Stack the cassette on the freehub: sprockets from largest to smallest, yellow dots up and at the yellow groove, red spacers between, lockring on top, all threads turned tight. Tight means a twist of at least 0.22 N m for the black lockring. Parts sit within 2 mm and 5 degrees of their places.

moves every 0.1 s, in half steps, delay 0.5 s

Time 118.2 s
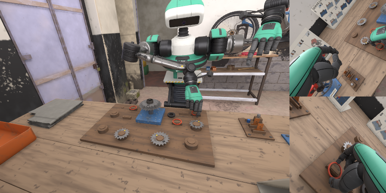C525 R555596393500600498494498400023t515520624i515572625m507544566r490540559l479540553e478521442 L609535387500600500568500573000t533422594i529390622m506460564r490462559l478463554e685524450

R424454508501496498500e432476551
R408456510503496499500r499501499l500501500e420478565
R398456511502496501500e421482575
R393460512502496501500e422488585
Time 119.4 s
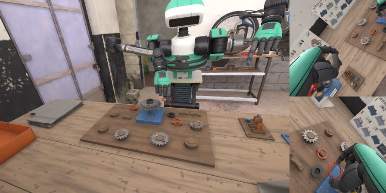C525 R513574398500600498501498400024t515520624i515572625m507545563r490543556l478542551e446512476 L609535387499600501568500573000t533422594i529390622m506460564r490462559l478463554e686524451

R485508502e495504511
R494504501
hold
hold
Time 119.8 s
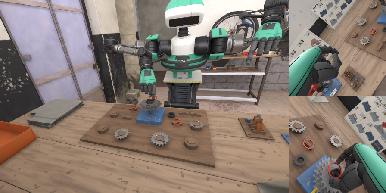C525 R500572399501600499503499400024t515520624i515572625m507545563r490543556l478542551e441514488 L609535387499600500568500573000t533422594i529390622m506460564r490462559l478463554e686524451

hold
R500504500
R502506501498500499500
R502508501
R502506501
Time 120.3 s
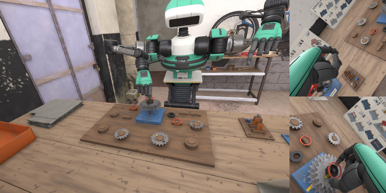C525 R497573399501600499503499400024t515520624i515572625m507545563r490543556l478542551e441515489 L609535387499600500568500573000t533422594i529390622m506460564r490462559l478463554e686524451

hold
R502502501
R499502502t502511498
R497500501
R497500498
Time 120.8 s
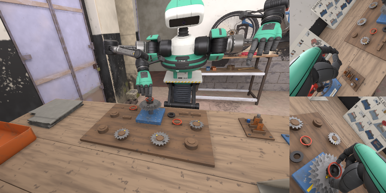C525 R498574399501600498503498400024t515520624i515572625m507545563r490543556l478542551e441516489 L609535387500600500568500573000t533422594i529390622m506460564r490462559l478463554e686524451

R499500494
R502500497
R504500500
R503500502
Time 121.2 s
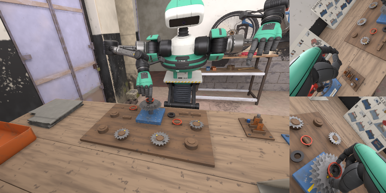C525 R498575399501600498503498400024t515520624i515572625m507545563r490543556l478542551e441516490 L609535387500600500568500573000t533422594i529390622m506460564r490462559l478463554e686524451

R502500504
R498500503
R496502502
R497502501
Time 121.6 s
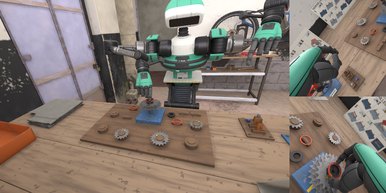C525 R498575399501600498503498400024t516519624i515571625m507545563r490543556l478542551e441516489 L609535387500600500568500573000t533422594i529390622m506460564r490462559l478463554e685524451

R500502500
R501502498
hold
hold
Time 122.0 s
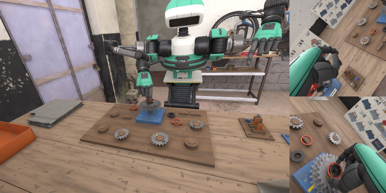C525 R498575399501600498503498400024t516519624i515572625m507545563r490543556l478542551e441516490 L609535387500600500568500573000t533422594i529390622m506460564r490462559l478463554e686524451

hold
R500500500
R500502500
R500504500
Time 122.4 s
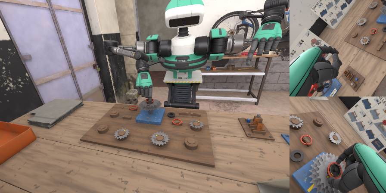C525 R498576399501600498503498400024t516519624i515572625m507545563r490543556l478542551e441516489 L609535387500600500568500573000t533422594i529390622m506460564r490462559l478463554e686524451

Rt500509499i501492499
R501502503t500503500i500497500
Rt500499500i500501500
Rt500499500i500501500
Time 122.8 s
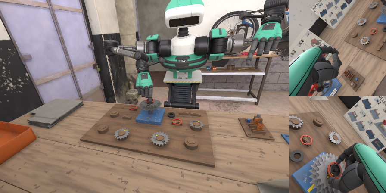C525 R498576399501600498503498400024t516519624i515572625m507545563r490543556l478542551e441516489 L609535387500600500568500573000t533422594i529390622m506460564r490462559l478463554e686524451

Rt500498500i500501500
Rt500498500i500502500
Rt500496500i500504500
Rt500497500
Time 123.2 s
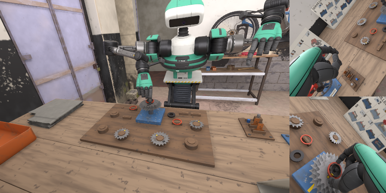C525 R498576399501600498503498400025t516519624i515573625m507545563r490543556l478542551e441516489 L609535387500600500568500573000t533422594i529390622m506460564r490462559l478463554e686524451

Ri500503500m500499505r500500503l501498503
Rm500499506r500499504l500499503
Rm500500506r500498507l501498505
Ri500501500m500500506r500499504l500499503
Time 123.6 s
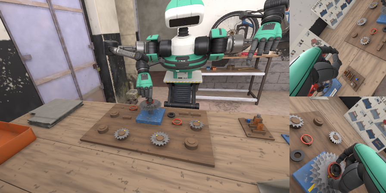C525 R498576399501600498503498400028t515517624i515575625m507545563r490543556l478542551e441516489 L609535387500600500568500573000t533422594i529390622m506460564r490462559l478463554e686524451

Rm500500505r500501503
Rm500499504r500500502l500500502
Rr500500502
R500498500t499498500i500503500
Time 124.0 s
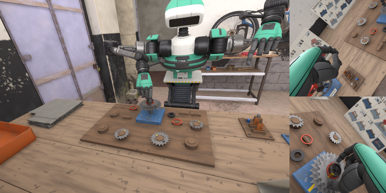C525 R498576399501600498503498400032t515514624i515578625m507544568r490542559l478541554e441516489 L609535387500600500568500573000t533422594i529390622m506460564r490462559l478463554e686524451

R500490500t499492500i500508500r500500501l501500501
R500480496t500487500i500513500r500499501l501500501
R504468483500498500500t500483500i500516500
R506466464500496500500i500512500r500499501l500500501
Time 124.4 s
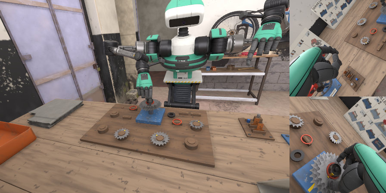C525 R498576399501600498503498400032t515514624i515579625m507543574r490541564l478540558e441516489 L609535387500600500568500573000t533422594i529390622m506460564r490462559l478463554e686524451

R509476437499492502500t500493500
R513492413499490502500e528480430
R515510403500488500500
R515520398500490500500
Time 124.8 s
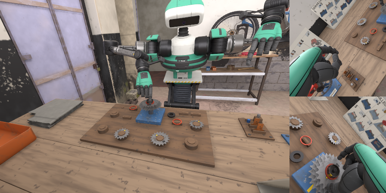C525 R498573398501600498503498400052t515501624i515593626m507543574r490540565l479539559e441515489 L609535387500600500568500573000t533422594i529390622m506460564r490462559l478463554e686524451

R516530401497490501500
R514536404497490501500
R513544413497490501500
R512548422497492501500e548524440
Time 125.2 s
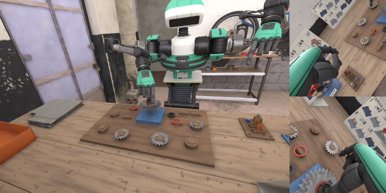C525 R500571382501600499510498401062t515494624i515599626m507543574r490540566l478539559e447512476 L609535387500600500568500573000t533422594i529390622m506460564r490462559l478463554e685524450

R508550439497494501500
R505544456497496501500
R503538476
R502526489
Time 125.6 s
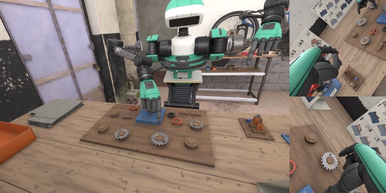C525 R503578363500600499517498401062t515494624i515599626m507543574r490540566l478539559e456517461 L609535387500600500568500573000t533422594i529390622m506460564r490462559l478463554e685524450

R499514497500500500500
hold
hold
R498504499
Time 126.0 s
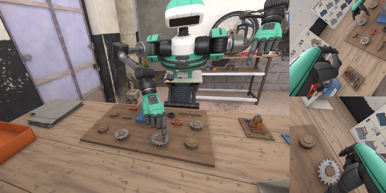C525 R505587353500600498521498402062t515494624i515599626m507543574r490540566l478539559e462521453 L609535387500600500568500573000t533422594i529390622m506460564r490462559l478463554e686524451

R497512498
R497520498
R497524498
R498524499
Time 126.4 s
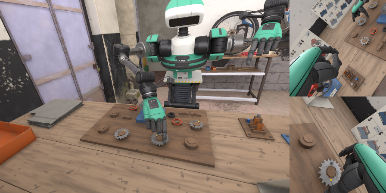C525 R505589353500600498521498402062t515494624i515599626m507543574r490540566l478539559e463522452 L609535387500600500568500573000t533422594i529390622m506460564r490462559l478463554e686523451

R500520500
R500514500
R500510500
hold
